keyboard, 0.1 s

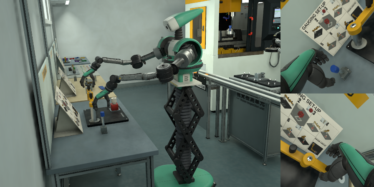R -439 474 2066, 1 100 0, -96 0 -28, 63, tips 15 8 124, 21 86 125, 4 86 125, -12 87 122, -27 87 110. L -278 541 1671, 0 100 -1, 100 0 -4, 58, tips 15 -10 124, 21 -83 126, 4 -83 126, -12 -84 122, -27 -85 110. Base. Camera 717, -1 26 97, 100 5 0

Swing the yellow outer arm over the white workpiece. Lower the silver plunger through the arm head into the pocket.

R> f15 x22 thumb 0 3 0 index 0 -4 0 middle 0 -3 0 ring 0 -3 0 little 0 -3 0 L> a1 f10 w2 x22 thumb 0 -2 0 index 0 3 0 middle 0 4 0 ring 0 3 0 little 0 3 0
